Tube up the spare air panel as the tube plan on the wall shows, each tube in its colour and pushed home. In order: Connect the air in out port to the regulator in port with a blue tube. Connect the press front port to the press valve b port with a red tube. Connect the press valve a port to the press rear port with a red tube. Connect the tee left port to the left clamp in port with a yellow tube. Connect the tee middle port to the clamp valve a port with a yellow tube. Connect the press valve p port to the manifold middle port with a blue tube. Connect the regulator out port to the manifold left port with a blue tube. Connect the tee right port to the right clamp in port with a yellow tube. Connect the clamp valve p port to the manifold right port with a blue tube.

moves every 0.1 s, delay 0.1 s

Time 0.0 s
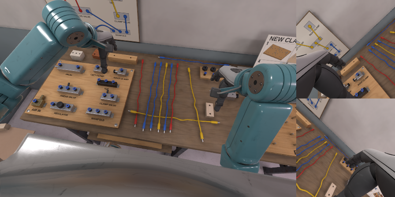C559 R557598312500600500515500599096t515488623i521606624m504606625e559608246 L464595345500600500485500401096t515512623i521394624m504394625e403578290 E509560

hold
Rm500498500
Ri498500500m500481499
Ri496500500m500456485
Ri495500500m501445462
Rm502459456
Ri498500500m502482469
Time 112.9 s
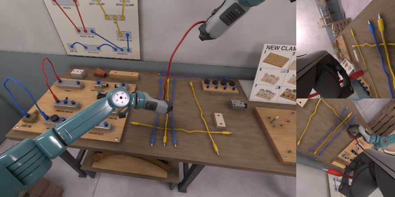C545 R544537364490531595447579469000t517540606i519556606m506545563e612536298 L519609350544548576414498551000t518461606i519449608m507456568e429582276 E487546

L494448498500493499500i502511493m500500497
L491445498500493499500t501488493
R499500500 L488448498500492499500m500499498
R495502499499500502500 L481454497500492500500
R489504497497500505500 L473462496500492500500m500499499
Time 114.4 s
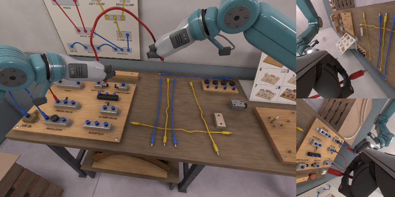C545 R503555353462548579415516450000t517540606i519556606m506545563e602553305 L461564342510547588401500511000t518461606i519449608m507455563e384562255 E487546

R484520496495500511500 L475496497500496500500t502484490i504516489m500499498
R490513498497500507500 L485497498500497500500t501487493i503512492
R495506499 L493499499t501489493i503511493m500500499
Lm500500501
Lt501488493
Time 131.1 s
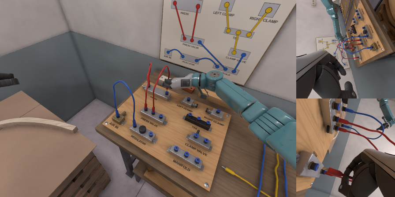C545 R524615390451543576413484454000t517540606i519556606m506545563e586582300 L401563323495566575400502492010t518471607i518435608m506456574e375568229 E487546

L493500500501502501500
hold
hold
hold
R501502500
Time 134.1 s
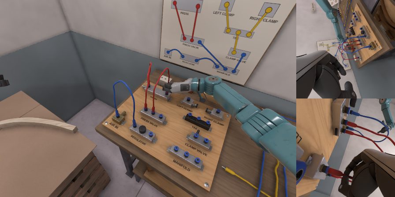C545 R524621390450541576414485452000t517541606i519556606m506545563e582584301 L397563323497564577400500496010t518471607i518435608m506456574e375568229 E487546

Ri504480487
hold
Rt503519487i503483490m500500499
Rt503515490i503486493m500501498
R500499500t502511493i502490495
R500498500t502510494i502491496
hold
Rm500499501
Ri501490495
hold
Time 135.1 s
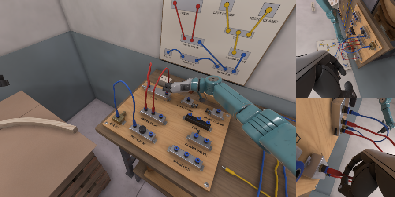C545 R524620390450541576414485452000t518540606i520556607m506545562e582584300 L397563323497564577400500496010t518471607i518435608m506456574e375568229 E487546

Rt501511493m500500501
Rt500506495i498495496m500499503
Rt499497499i496502499m500498507
Rt499490500i496508501m500500508
Rt500489501i498509501m500500509
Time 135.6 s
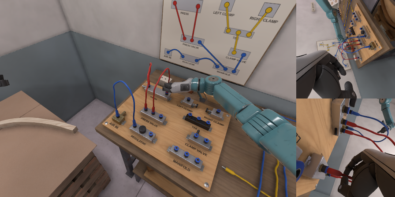C545 R524620390450541576414485452000t518537606i519559607m506543568e582584300 L397563323497564577400500496010t518471607i518435608m506456574e375568229 E487546

Ri498507501
Rt500497500i499502500
hold
hold
R503498495
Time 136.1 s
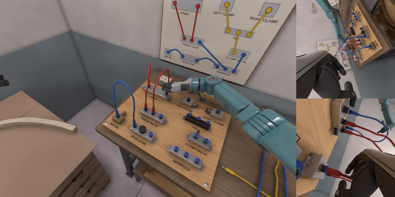C545 R524620390450541576414485452010t518529606i517565608m506544574e582584300 L397563323497564577400500496010t518471607i518435608m506456574e375568229 E487546

R506494489t500503500i500497500e520501491
R511487483500500499500t500505500i501495500
R515479478499500498500
R517467476498500497500i501495500
R518458477497500496500i500497500
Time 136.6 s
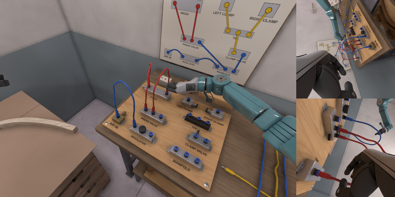C545 R530611382452544576413487452003t518534606i518560608m506544574e599582293 L397563323498564577400500496010t518471607i518435608m506456574e375568229 E487546

R517451479496500495500t500501500
R517448480495501494500t500502500e536462492
R518448481495501493500t500502498i501496498m500500499e531459493
R519449481495501493500t500501500i500499500m500500501e526461492
R521450480495501493500t500502499i500497499m500500499
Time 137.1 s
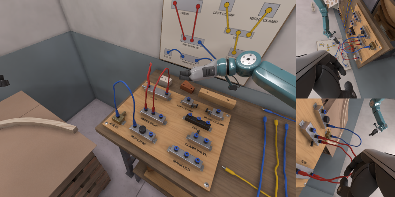C545 R540588372458554573411493455000t518536606i519556607m506544574e614567289 L397563323498564577400500496010t518471607i518435608m506456574e375568229 E487546

R522451479495501493500t501507497i501494497m500500497
R520456480495501494500t500500501i500501501m500500501
R517463483496501495500m500500502
R512473488497500497500i499504502m500500502
R508483493498500498500
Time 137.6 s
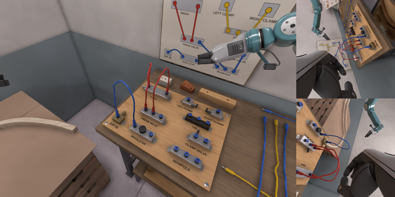C545 R551565362467564570410500457000t518537606i519557608m506544574e624551283 L397563323497564577400500496010t518471607i518435608m506456574e375568229 E487546

R504492497
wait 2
R500500500
hold
B499499495
B495495482
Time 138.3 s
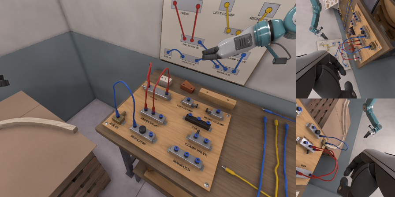C545 R552563361467564569410500457000t518536607i518557608m506544574e625550282 L397563323497564577400500496010t518471607i518435608m506456574e375568229 E487546

B490490464
B486485449
B484483441
B484483441
B486485448
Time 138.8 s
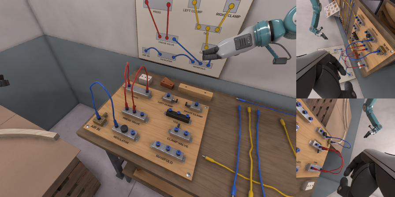C545 R552563361467564569410500457000t518536607i518557608m506544574e624550283 L397563323498564577400500496010t518471607i518435608m506456574e375568229 E487546

B489489461
B494494479
B498497489
B498494482
B496487464
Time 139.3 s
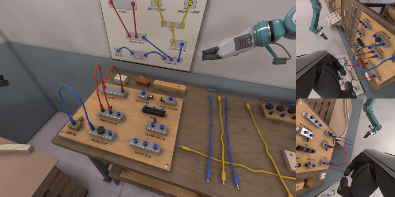C545 R552563361467564569410500457000t518536607i518557608m506544574e626550282 L397563323497564577400500496010t518471607i518435608m506456574e376568230 E487546

B493480448
B492477440
B492477441
B493481449
B495486463
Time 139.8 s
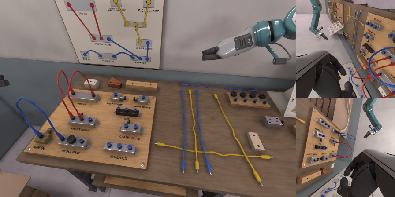C545 R552563361467564569410500457000t518536607i518557608m506544574e624550283 L397563323497564577400500496010t518471607i518435608m506456574e374568229 E487546

B498493481
hold
hold
hold
hold
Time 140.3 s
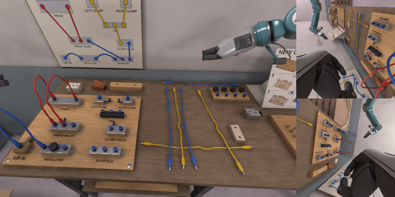C545 R552563361467565569410500457000t518536607i518557608m506544574e624550283 L397563323497564577400500496010t518471607i518435608m506456574e375568229 E487546

hold
hold
hold
E488500
E461500
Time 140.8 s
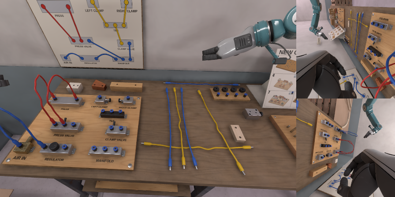C545 R551563361467564569410500457000t518536607i518557608m506544574e624550283 L397563323497564577400500496010t518471607i518435608m506456574e375568229 E487546

E428500
E403500
E397500
E412500
E443500
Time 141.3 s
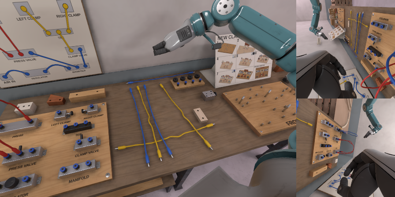C545 R502563370445564553431500428000t518536607i518557608m506544574e597550323 L371563280470564571408500461010t518471607i518435608m506456574e383568184 E467546

hold
hold
hold
hold
hold
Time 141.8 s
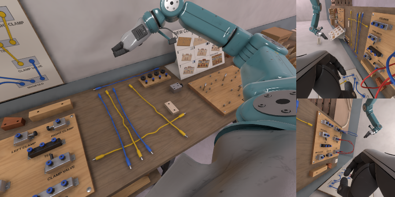C545 R474563367436564541446500416000t518536607i518557608m506544574e577550339 L363563253457564564417500444010t518471607i518435608m506456574e394568161 E455546

hold
R503504499498501497500
R507508497495501494500t500499500i500501500
R513515494490502489500
R518521492486503484500t500498500i500502500
R523528490482504480500
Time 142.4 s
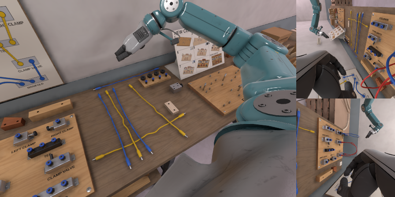C545 R479569364448578534444498418000t518535607i518558608m506544574e576550340 L363563253457564564417500444010t518471607i518435608m506456574e394568161 E455546

R525532488480505477500t500498500i500502500
R527534488479505476500
R527534489479505475500t500498500i499502500
R527534489479504475500
R526535489480504476500t500498500i500502500
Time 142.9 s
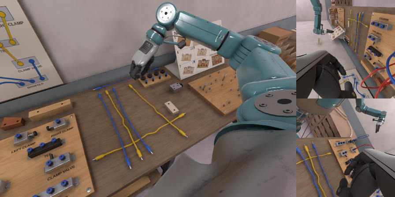C545 R493586358484599507436495424004t518533607i518561608m506544574e574551340 L363563253457564564417500444010t518471607i518435608m506456574e394568161 E455546

R526536489480505476500
R527537489480505476500t500498500i500502500
R528538488481504478500e491510501
R530540487484503481500t500498500i499502500
R533542486489502486500
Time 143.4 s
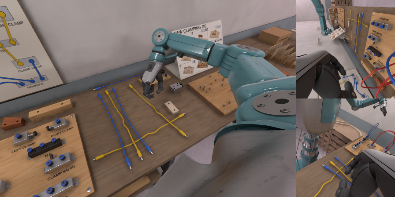C545 R511607350527591470428498431008t518531606i518563608m506544574e568558341 L363563253457564564417500444010t518471607i518435608m506456574e394568161 E455546

R536545484493502491500t500498500
R537548484i500501500
R535550484
R530547486
R525542488
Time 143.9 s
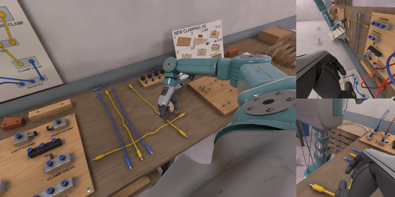C545 R528629343534587463427500432010t518529606i518565608m506544574e575562337 L363563253457564564417500444010t518471607i518435608m506456574e394568161 E455546

R517531492
R510520495
R504509498
hold
hold
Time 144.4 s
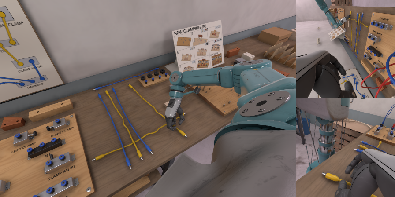C545 R535641340534587464427500432010t518529606i518565608m506544574e578565335 L363563253457564564417500444010t518471607i518435608m506456574e394568161 E455546

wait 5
R500503499500498500500
R500507497500497500500i500499500
R500512495501497501500t500501500
R502514496501498501500
R502513497t500503499i500497499m500500499
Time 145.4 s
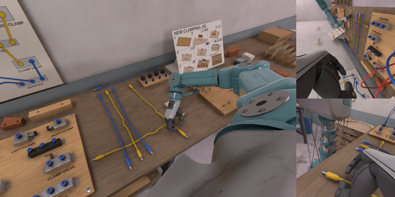C545 R535645338534587466429500429010t518529606i518564608m506544574e577567335 L363563253457564564417500444010t518471607i518435608m506456574e394568161 E455546

R501509498500499500500t500502500i500497500m499500500
R500505499t500504500i501495500m500500501
Ri501495500m500500501
Rt500503500i501495500
Rt499502500i500495500
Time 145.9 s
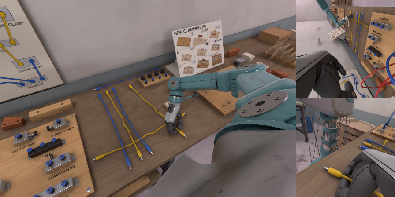C545 R535647338535587466430500429004t518533606i518560608m506543574e576568335 L363563253457564564417500444010t518471607i518435608m506456574e394568161 E455546

Rt499502500i500495500
Rt499503500i500495500
Ri501495500
Rt500503500
Rt500501500i501495499
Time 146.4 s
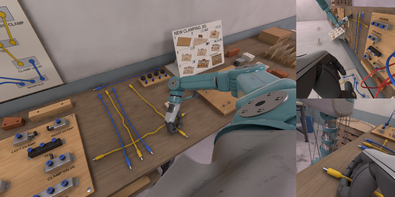C545 R535647338534588466430500429000t518535606i519554608m506543574e576568335 L363563253457564564417500444010t518471607i518435608m506456574e394568161 E455546

Rt500508496i501492495m500500499
Rt502517489i503484488m500500497
Rt503524483i505479482
R501499500t503524484i505479483m500500497
R501496500m500500497
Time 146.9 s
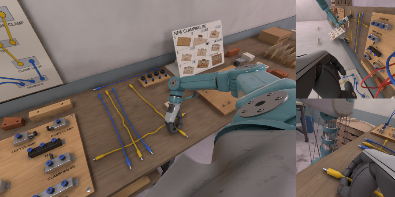C545 R535648338534588466430500429000t518537606i519552607m506543572e576568334 L363563253457564564417500444010t518471607i518435608m506456574e394568161 E455546

R499490500t503522486i505481485m500500497
R498483501t502518489i504483488m500500497e504488503
R496472503t502514492i503486491m500500497
R494463504t501511494i502489494m500500497
R490454505m500500497 L503500501
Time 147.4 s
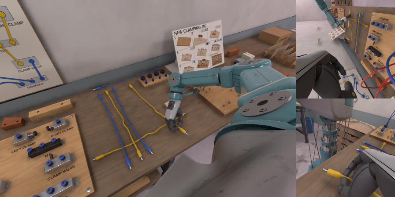C545 R534638339535588466430500429000t518537606i519552608m506544567e579562335 L363563253457564564417500444010t518471607i518435608m506456574e394568161 E455546

R488448506501499501500t501512494m500500497 L507502502500501500500
R485444508503497502500i502489493 L514504506501502500500
R483444509506495504500t501515492i502487491m500501498 L521505509501503500500
R480447510509492507500t502517490i503485489 L530507513501504501500
R478451511513489510500t502519488i504483487m500501499 L538510516502506501500t500501500i500499500
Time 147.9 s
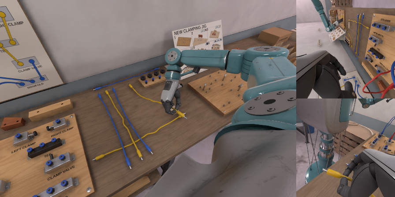C545 R527611343532591474434502425000t518537606i519552608m506544563e581553337 L370565256459563565416500446010t518471607i518435608m506456574e395570161 E455546

R476455511517486512500t502521486i504481485 L546512519502507500500
R475457511519483514500t503523484i505479483 L551513521503507500500
R474459512521482515500t503524483i505478482 L553513522503508501500
R474460512522481516500 L554513522503508501500t500501500
R475461512522481516500e493489505 L554513523503508500500
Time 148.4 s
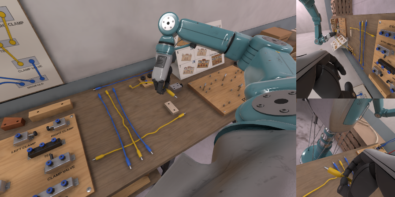C545 R513588350510599513455516412000t518538606i519551608m506545563e578549339 L395571267466560573410501457011t518472607i518434608m506456574e398578166 E455546

R475461513522481516500 L554513523502508500500i500499500
R475462514522482516500 L554513523502508501500
R475462513521482516500t503522485i505480484 L554513522503508501500
R476462513522481516500 L554514522503508500500
R476462514522481516500t502519488i504482487 L553514523503508500500t500501500
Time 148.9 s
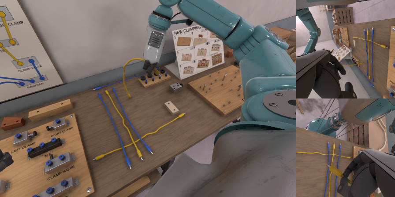C545 R500569357476587544476539411000t518538606i519551608m506545563e574545341 L421577278475556579405501469013t518472607i518433608m506456574e401586176 E455546

R476463514522481516500t501516491i503485490m500501499 L552516524503508501500
R476463514522482516500t502516490 L550519525502508501500e523521532
R478465514521483515500t502519488i504482487 L547523526502508500500e526521529
R480468513519484513500t502521486i504481485m500500501 L545526527503508500500e526519526
R483474511516487511500t503523484i505479483 L542530528503508501500e526517523
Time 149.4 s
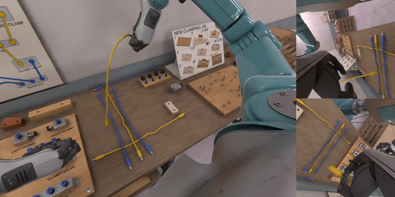C545 R485548365438554558489566426000t518537607i519552608m506546562e571544342 L448586292486552584402501483013t518473607i518433608m506456574e411597193 E455546

R486479509513490509500t503524483i505478482 L540532529502507501500
R491485506508493507500 L537531527502507501500
R495491504505495505500 L532529525502507501500
R497496502t503523484i505479483 L525525521502505500500
Rt502519488i504482487m500500499 L520519516502504500500
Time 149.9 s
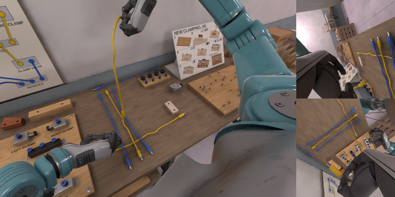C545 R478537369422531554490579439000t518538606i519552608m506546563e569544343 L470603308497548588400500497013t518473607i518433608m506456574e424603206 E455546

Rt501515491i503485490m500500498 L514513510501503500500
Rt501512493i502488492 L508508506
Rm500499500 L504504503500501500500
Ri502488492m500500501
hold
